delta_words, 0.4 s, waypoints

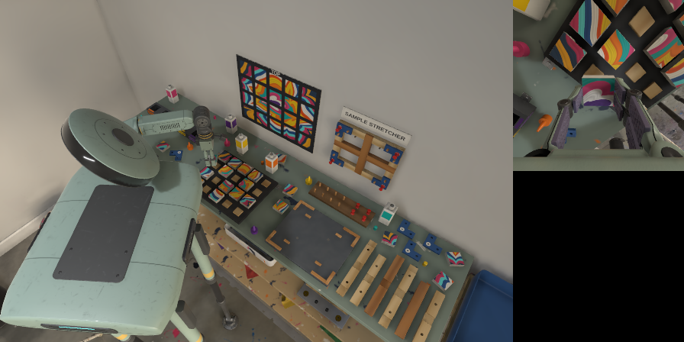R -255 1078 978, 0 100 0, 4 0 -100, 49. Base. Camera 1162, -3 77 64, 100 4 0

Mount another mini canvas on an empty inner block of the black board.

R right 64 down 1 near 41 ccw 25 close 7 B500500500
